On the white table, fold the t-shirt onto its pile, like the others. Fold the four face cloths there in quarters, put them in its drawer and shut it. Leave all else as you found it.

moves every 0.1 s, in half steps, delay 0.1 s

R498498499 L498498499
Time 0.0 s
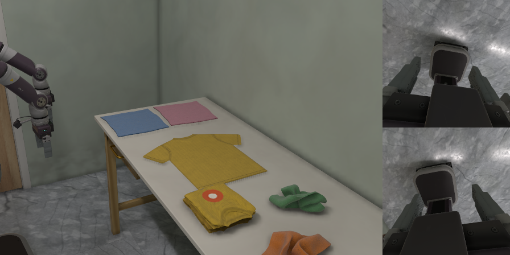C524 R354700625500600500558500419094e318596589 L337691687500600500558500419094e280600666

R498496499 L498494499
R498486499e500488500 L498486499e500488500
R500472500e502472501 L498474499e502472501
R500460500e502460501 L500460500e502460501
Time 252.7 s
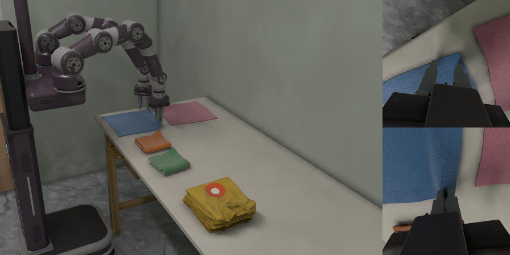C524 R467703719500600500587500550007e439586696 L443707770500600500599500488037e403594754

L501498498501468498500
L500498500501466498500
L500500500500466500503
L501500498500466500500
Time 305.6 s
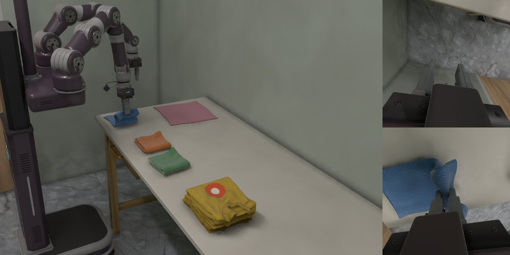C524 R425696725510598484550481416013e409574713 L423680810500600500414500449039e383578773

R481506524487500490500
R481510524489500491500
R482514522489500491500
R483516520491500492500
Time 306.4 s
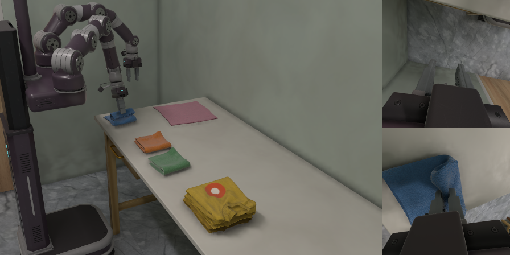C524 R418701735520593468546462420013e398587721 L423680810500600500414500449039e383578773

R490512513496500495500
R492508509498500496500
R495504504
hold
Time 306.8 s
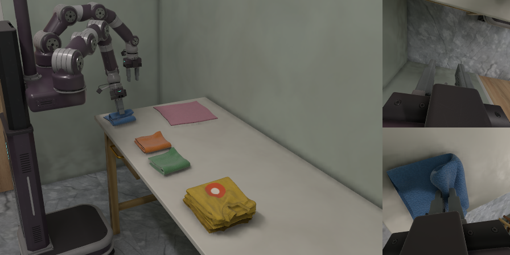C524 R416703738522591465545459421013e396591723 L423680810500600500414500449039e383578773

hold
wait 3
R500498496
hold
hold
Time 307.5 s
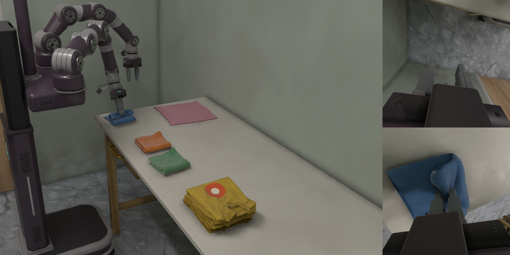C524 R417703737522591466545459421013e396591723 L423680810500600500414500449039e383578773

R501500498
hold
R497498501503500502510
R492494509510500506500
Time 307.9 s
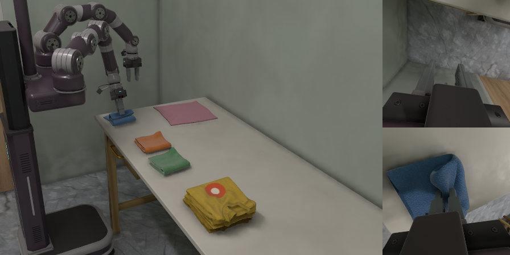C524 R417704738522592466546460421019e396591723 L423680810500600500414500449039e383578773

R489492515515500511518
R486492515516500512500
R485494517517500510513
R488496516517500510500
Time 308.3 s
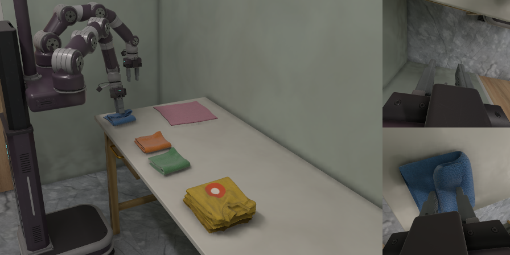C524 R414703741516596475548471417049e397588722 L423680810500600500414500449039e383578773

R488498516516500512513
R488498516516500512500
R487498518517500510513
R486498515517500510500
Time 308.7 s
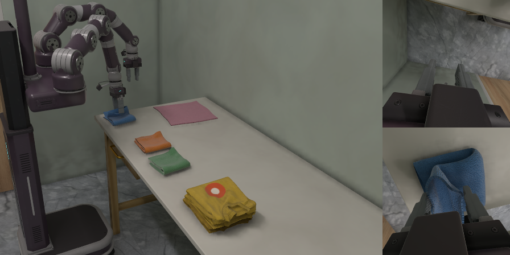C524 R412702745508599487550485415075e399585721 L423680810500600500414500449039e383578773

R490498513516500509500
hold
hold
R498498499
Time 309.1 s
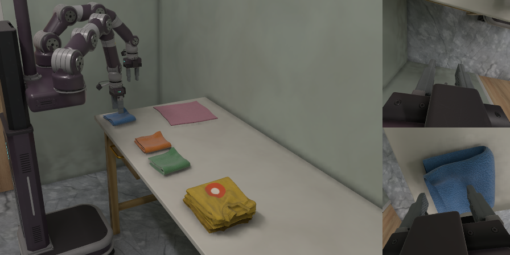C524 R410702747504600495550494414076e400583720 L423680810500600500414500449039e383578773

hold
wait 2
R498500496
hold
hold
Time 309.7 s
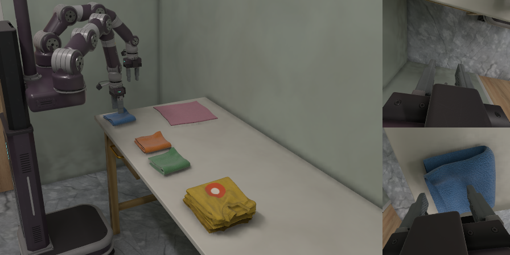C524 R410703748504600495550494414076e400583720 L423680810500600500414500449039e383578773

hold
R498482499502494504497 L506500494
R500466500504486505495 L513502489
R503458499505482503500 L517502487501502498500
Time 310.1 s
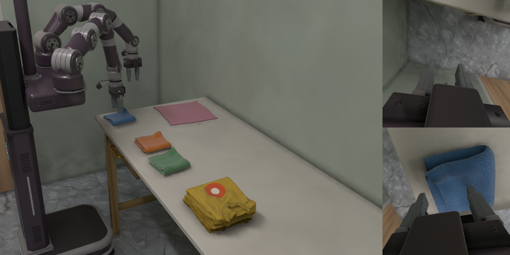C524 R410699748502600497554497416071e400580719 L424680809500600500414500449039e384579773

R504458498505482503497 L520502486
R506458497504480505500 L521504484500502500500
R512460495502478504497 L521504484
R519466490502476501500 L521504484500502500500
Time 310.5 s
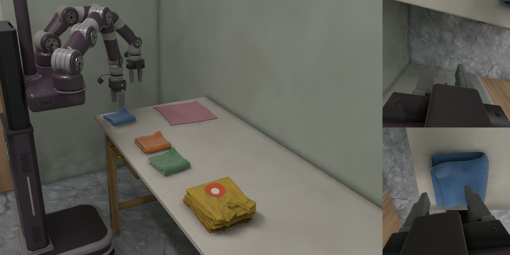C524 R411692748500600500565500424065e401574716 L428681807500600500413500450039e386580772

R529470487500474500496 L523506484
R536476482500474500500 L524506482501502498500
R544482479500472500496 L523506481501504498503
R549488475500472500500 L524508479
